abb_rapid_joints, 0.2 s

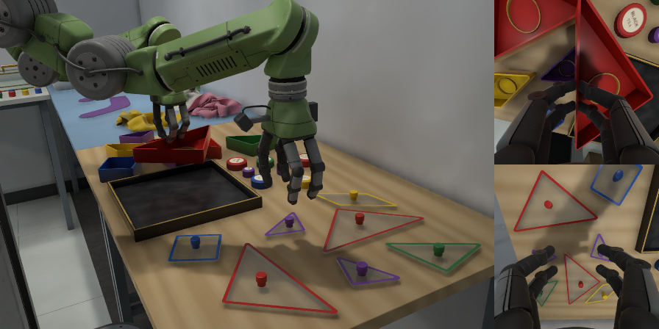R joints 38 -11 58 59 130 135 2, 410 -454 135, 0 0 -100, 0 100 0, 64, tips 18 -40 147, 18 40 147, -18 40 147, -18 -40 147. L joints -30 -27 47 87 128 136 -94, 357 39 99, 1 1 -100, 29 -96 -1, 0, tips 18 6 145, 18 -6 146, -18 -6 145, -18 6 146. Torso joints 806. Base. Camera 57 -1049 444, 39 84 -36, 90 -44 -5
T_ROB_R: MoveAbsJ [37.9,-11.3,58.0,59.3,129.9,134.6,2.1], vmax, fine, tool0;
T_ROB_R: g_MoveTo 64.0;
T_ROB_R: Set_thumb [18.4,-40.3,146.6];
T_ROB_R: Set_index [18.4,39.7,146.9];
T_ROB_R: Set_middle [-18.4,39.7,146.9];
T_ROB_R: Set_ring [-18.4,-40.1,146.8];
T_ROB_L: MoveAbsJ [-30.1,-26.9,46.6,87.2,128.4,135.9,-94.1], vmax, fine, tool0;
T_ROB_L: g_MoveTo 0.0;
T_ROB_L: Set_thumb [18.4,6.1,145.5];
T_ROB_L: Set_index [18.4,-6.3,145.5];
T_ROB_L: Set_middle [-18.4,-6.0,145.5];
T_ROB_L: Set_ring [-18.4,6.4,145.7];
Set_torso [806.3];
Set_base [0.0,0.0,0.0];

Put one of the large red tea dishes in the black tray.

T_ROB_R: MoveAbsJ [37.8,-11.3,57.9,59.3,130.0,134.5,2.1], vmax, fine, tool0;
T_ROB_R: g_MoveTo 64.9;
T_ROB_R: Set_index [18.4,39.9,146.8];
T_ROB_R: Set_middle [-18.4,39.9,146.8];
T_ROB_R: Set_ring [-18.4,-40.4,146.8];
T_ROB_L: MoveAbsJ [-39.0,-29.3,46.4,88.7,130.2,134.3,-97.9], vmax, fine, tool0;
T_ROB_L: Set_thumb [18.4,-16.1,131.3];
T_ROB_L: Set_index [18.4,25.6,123.6];
T_ROB_L: Set_middle [-18.4,25.8,123.7];
T_ROB_L: Set_ring [-18.4,-26.0,123.5];
Set_base [-0.1,-0.1,0.0];
